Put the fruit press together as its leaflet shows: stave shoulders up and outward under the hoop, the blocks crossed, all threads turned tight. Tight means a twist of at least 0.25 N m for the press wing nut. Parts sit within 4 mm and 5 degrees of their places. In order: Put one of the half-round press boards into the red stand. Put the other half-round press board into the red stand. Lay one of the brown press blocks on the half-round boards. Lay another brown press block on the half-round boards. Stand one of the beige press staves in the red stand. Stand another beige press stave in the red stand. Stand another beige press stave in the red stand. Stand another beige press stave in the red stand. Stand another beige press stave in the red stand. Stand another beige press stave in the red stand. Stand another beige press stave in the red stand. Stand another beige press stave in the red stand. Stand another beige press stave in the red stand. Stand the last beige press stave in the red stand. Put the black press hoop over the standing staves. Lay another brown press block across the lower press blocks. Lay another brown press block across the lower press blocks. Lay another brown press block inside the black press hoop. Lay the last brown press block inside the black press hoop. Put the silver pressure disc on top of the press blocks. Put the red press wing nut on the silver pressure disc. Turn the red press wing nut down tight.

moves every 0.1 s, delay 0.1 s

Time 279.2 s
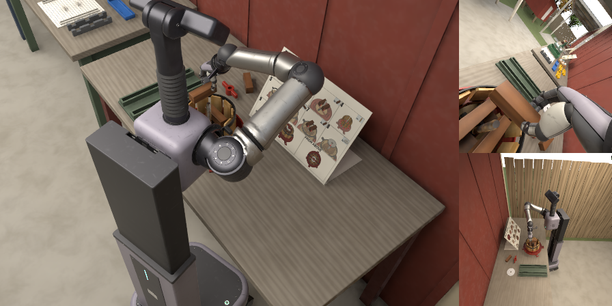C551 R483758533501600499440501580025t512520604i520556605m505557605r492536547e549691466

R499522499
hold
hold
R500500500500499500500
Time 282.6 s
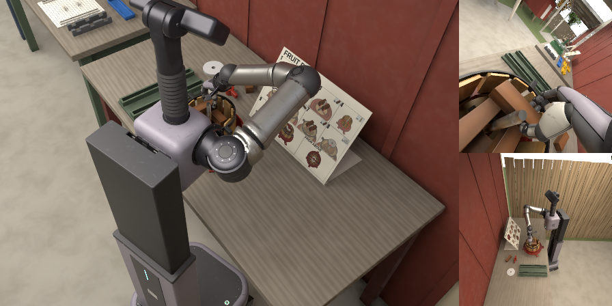C551 R483774532498600497441501581031t512516604i520560606m505560605r492536547e549698470

Rr500499504
Rt501501500r500499505
Rr500499504
Rr500499503
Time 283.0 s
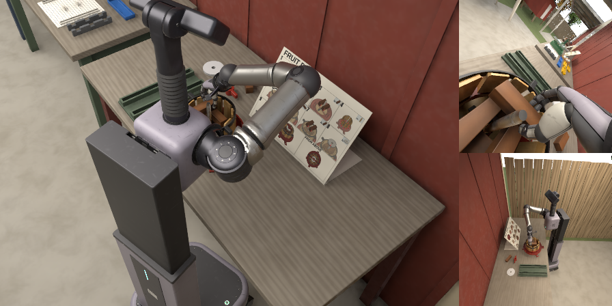C551 R483774532498600497441501581036t512515604i520563606m505563605r492534553e549698471

Rr500500502
hold
hold
R499486500
R499472500
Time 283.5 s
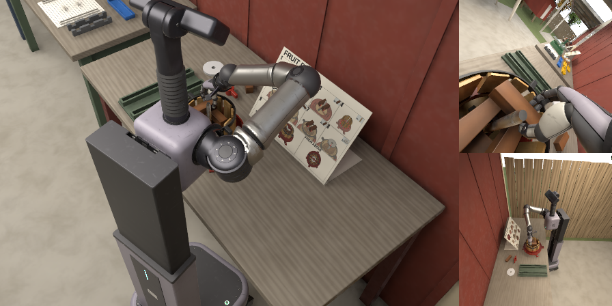C551 R483774532498600497441501581035t513516604i520563606m505563605r492534555e549698471

R499458500e504485487
R499453499e504485486
R500458499e503488488
R500469500e501491492
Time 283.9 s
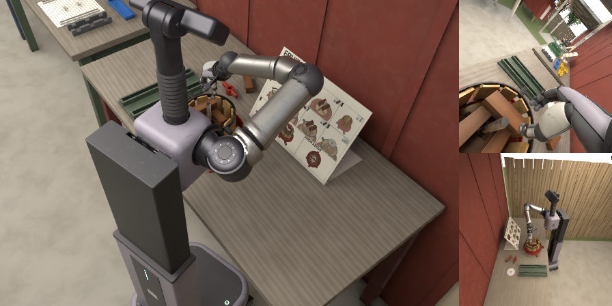C551 R483760532498600497441501581035t513516604i520563606m505563605r492534555e549693467

R499483500e500495496
R499492500e500498499
hold
hold
